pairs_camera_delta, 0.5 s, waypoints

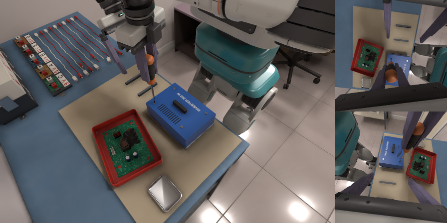R -98 -178 668, 38 79 48, -74 57 -35, 127. L -53 -113 558, 4 57 82, 53 -71 46, 29. Base. Camera 614, -5 -57 -82

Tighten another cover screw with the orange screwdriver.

R: position x=+0 y=+1 z=+1 rotation rx=+0.0 ry=+0.0 rz=-0.1 | L: position x=+0 y=+2 z=+2 rotation rx=+2.5 ry=+30.8 rz=+44.4 grip=-29 | base forward=+0 left=+0 turn_left=+0.0
